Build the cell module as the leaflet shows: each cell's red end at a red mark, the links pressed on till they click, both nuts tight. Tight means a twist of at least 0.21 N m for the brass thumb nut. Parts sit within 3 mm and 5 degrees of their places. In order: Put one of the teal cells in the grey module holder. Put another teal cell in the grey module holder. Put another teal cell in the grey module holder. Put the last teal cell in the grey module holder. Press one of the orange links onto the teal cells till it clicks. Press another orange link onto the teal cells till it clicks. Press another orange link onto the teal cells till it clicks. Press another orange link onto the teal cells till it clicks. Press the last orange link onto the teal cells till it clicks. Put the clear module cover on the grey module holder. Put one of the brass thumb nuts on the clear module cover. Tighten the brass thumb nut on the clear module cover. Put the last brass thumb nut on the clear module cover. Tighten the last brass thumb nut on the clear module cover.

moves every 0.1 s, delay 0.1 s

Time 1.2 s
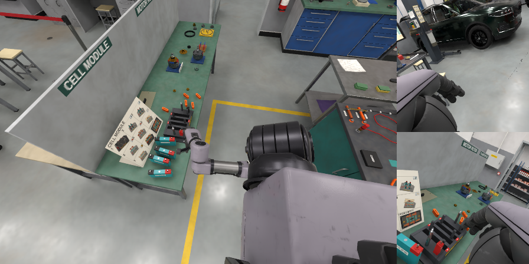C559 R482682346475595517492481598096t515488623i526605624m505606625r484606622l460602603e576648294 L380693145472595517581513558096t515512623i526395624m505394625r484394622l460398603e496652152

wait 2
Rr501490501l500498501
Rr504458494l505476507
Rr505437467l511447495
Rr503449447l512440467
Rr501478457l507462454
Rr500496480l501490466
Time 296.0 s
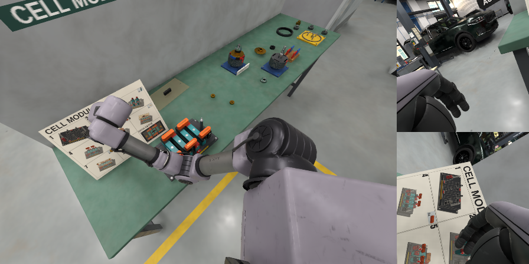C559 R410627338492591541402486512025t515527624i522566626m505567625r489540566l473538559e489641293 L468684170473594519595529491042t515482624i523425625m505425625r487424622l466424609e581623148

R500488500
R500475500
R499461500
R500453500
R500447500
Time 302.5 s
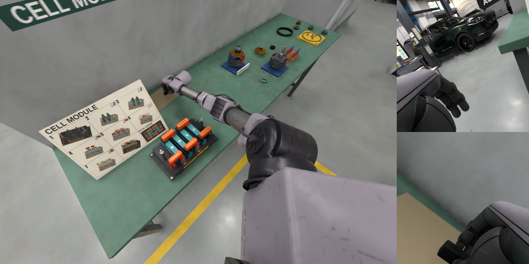C559 R448677436481597517426475562008t514535624i521558626m505559625r489540561l473538555e525622350 L468684169473594519595529491042t515482624i523425625m505425625r487424622l466424609e581623148

R500484501
R500482500m500487494r500501497l500501498
R500483500
R500488500
Rr500501499l500501498
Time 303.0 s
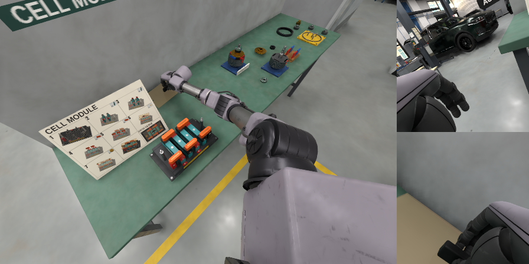C559 R448669436481597517426474562008t514535624i521558626m505559625r488541557l473539553e529620353 L468684169473594519595529491042t515482624i523425625m505425625r487424622l466424609e581623148

hold
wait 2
R500497501 L500498500
R500493500e500493500 L500494500e500493500
R500488500e500487500 L500489500e500488501
R500483501e500483500 L500484501e500484501
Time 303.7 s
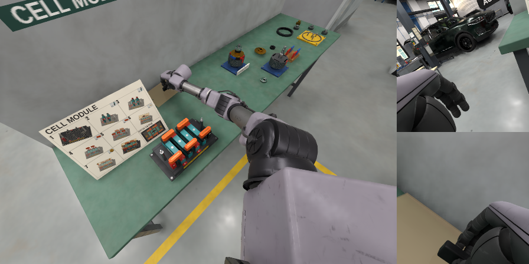C559 R448668436481597517426474563008t514535624i521558626m505559625r488542556l472540551e529620353 L468684169473594519595529491042t515482624i523425625m505425625r487424622l466424609e581623148

R500480501e501481501 L500481501e500482500
R500475500e502478501 L500476500e500479499
R500473500e502476502 L500473500e500476498
R500474500e501476501 L499475500e500477499
R500476500e501477501 L499477501e500478500
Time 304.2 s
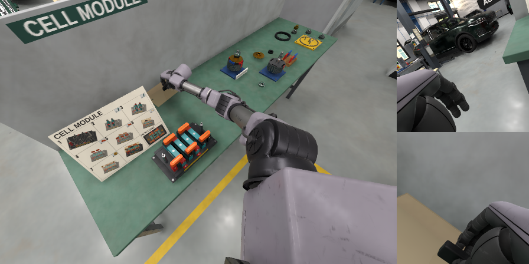C559 R448667436481597517426474562008t514535624i521558626m505559625r488542556l472540551e530619353 L468682169473595519595529491042t515482624i523425625m505425625r487424622l466424609e581622147

R500478500e500478500 L500478501e500479500
R500478500e500478500 L500478500e500478500
R499477500e500477500 L500478500e500477500
R499477500e500477500 L500478500e500478500
R500478500e500478500 L500479500e500479500
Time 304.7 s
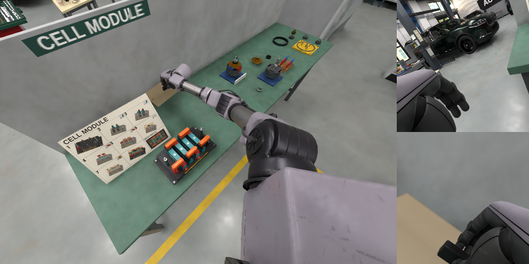C559 R448667436481597517426474562008t514535624i521558626m505559625r488542556l472540551e530619353 L468682169473594519595529491042t515482624i523425625m505425625r487424622l466424609e581622147

R500478500e501478500 L500478500e500479500
R500479500e500479500 L500479500e500479500
R500477500e500478500 L499478501e500479500
R500478501e500478500 L500480500e500479501
R500478501e500478500 L500479500e500479500
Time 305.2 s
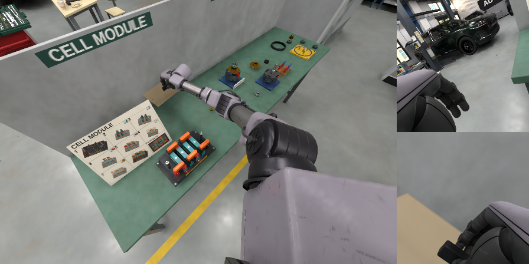C559 R448667436481597517426474562008t514535624i521558626m505559625r488542556l472540551e530619353 L468682169473594519595529491042t515482624i523425625m505425625r487424622l466424609e581622147

R500478500e500479500 L500479500e500479500
R500477500e501477501 L500477500e500478500
R500477500e500478500 L500478501e500478500
R500479500e500478500 L500480501e500479501
R500479500e500479500 L500480500e500479501
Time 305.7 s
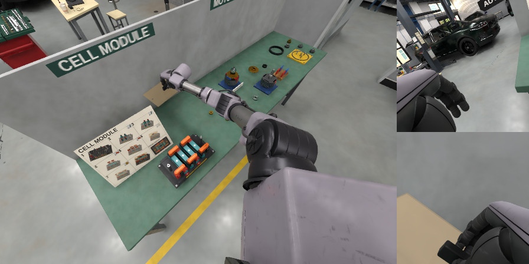C559 R448667436481597517426474562008t514535624i521558626m505559625r488542556l472540551e530619353 L468682170473594519595529491042t515482624i523425625m505425625r487424622l466424609e581622147

R500478500e500478500 L500479500e500479500
R499476500e500477501 L500477500e500478499
R500477501e500477500 L499477500e500478500
R500479501e499478500 L500479500e500479500
R500481500e499479499 L500482500e499480501
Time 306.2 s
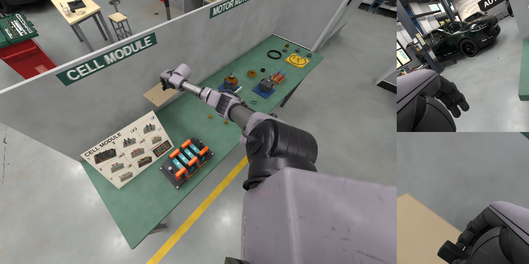C559 R448667436481597517426474562008t514535624i521558626m505559625r488542556l472540551e530619353 L468682169473594519595529491042t515482624i523425625m505425625r487424622l466424609e581622147

R500486500e498482499 L500487500e499483502
R500491500e498489499 L500492501e499489502
L500496500
L500499500
hold
